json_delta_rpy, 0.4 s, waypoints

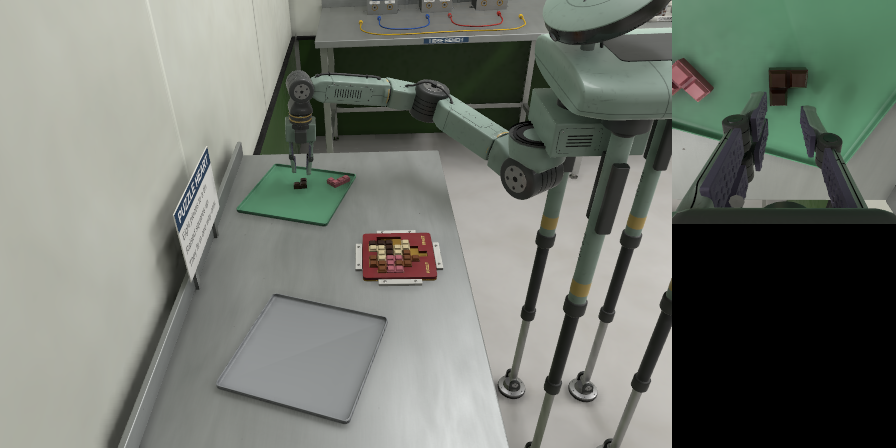R 818 -226 911, 7 -3 -100, 99 10 7, 30. Base. Camera 621 1196 1712, 6 -81 -58, -100 -4 -5

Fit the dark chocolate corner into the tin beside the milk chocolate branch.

{"arm": {"position": {"x": -2.5, "y": -9.4, "z": -3.3}, "rotation": {"roll": 1.5, "pitch": 4.0, "yaw": 0.0}, "grip": 0.24}}
